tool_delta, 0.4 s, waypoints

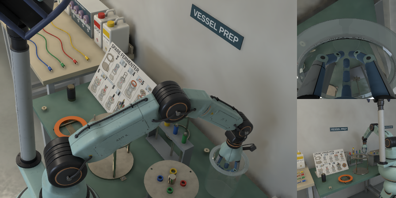R 414 1130 920, 2 100 -1, -35 -1 -94, 13, tips 0 -15 146, 12 7 147, -13 7 147. Base. Camera 2036, 5 65 76, 100 -8 0

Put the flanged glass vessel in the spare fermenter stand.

R500500500500500500535t500483500i515509500m485509500 B500500500
